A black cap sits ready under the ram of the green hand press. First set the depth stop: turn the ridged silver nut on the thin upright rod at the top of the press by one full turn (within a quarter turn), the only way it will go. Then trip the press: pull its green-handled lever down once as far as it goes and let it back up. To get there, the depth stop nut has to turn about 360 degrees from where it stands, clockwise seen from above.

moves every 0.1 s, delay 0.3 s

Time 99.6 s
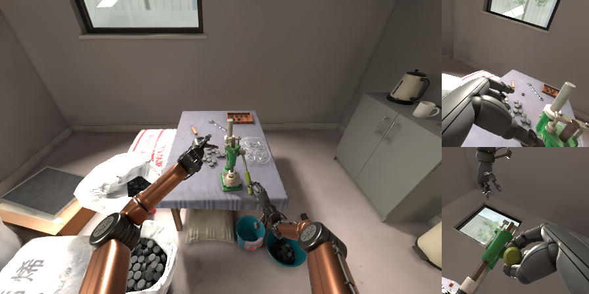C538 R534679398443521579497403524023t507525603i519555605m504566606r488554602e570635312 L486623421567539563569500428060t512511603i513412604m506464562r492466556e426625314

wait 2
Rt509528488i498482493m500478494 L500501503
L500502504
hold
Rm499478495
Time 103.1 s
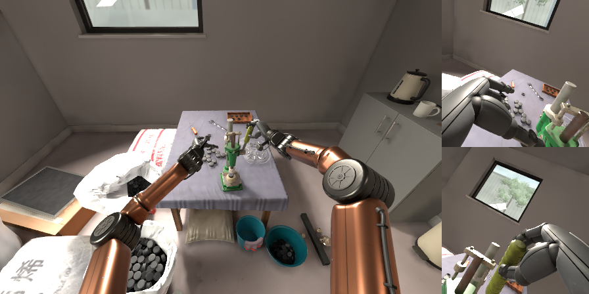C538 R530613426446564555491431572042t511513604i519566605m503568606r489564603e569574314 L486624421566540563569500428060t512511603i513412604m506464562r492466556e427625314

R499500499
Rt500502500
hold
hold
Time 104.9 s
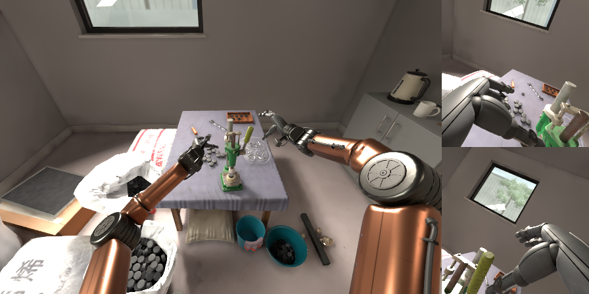C538 R544597412446564555491431572081t512490603i518589604m503590605r489591602e578556299 L486624421567539563569500428060t512511603i513412604m506464562r492466556e427625314

R504496496
hold
hold
R499499500
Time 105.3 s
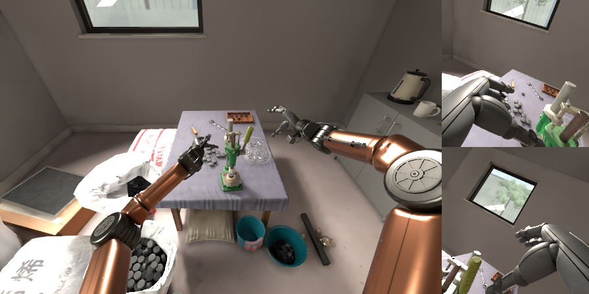C538 R549591407446564554491431572081t512490603i518589604m503590605r489591602e579552294 L486624421567540563569500428060t512511603i513412604m506464562r492466556e427625314

hold
hold
R500499500
hold
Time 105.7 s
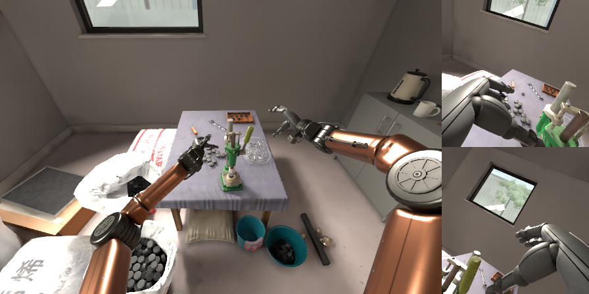C538 R549591407446564554491431572081t512490603i518589604m503590605r489591602e579552294 L486624421567540563569500428060t512511603i513412604m506464562r492466556e427625314

R500499500
hold
hold
hold
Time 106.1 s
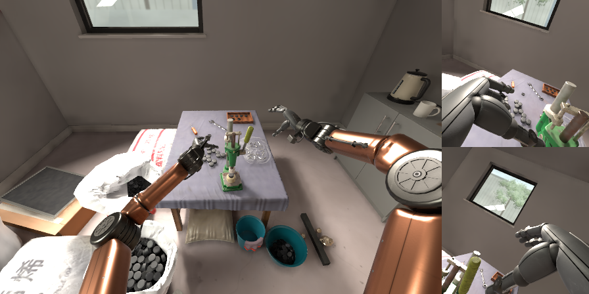C538 R549591407446564554491431572081t512490603i518589604m503590605r489591602e579552294 L486624421567540563569500428060t512511603i513412604m506464562r492466556e427625314

hold
hold
hold
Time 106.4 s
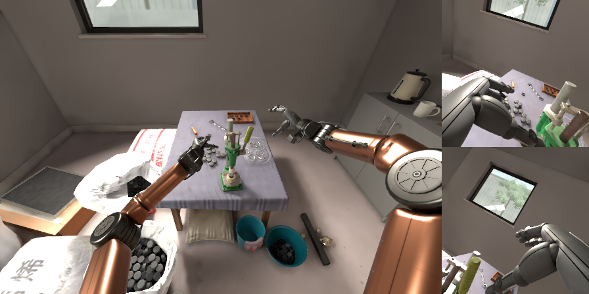C538 R549591407446564554491431572081t512490603i518589604m503590605r489591602e579552294 L486624421567540563569500428060t512511603i513412604m506464562r492466556e427625314

hold
hold
hold
hold
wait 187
done
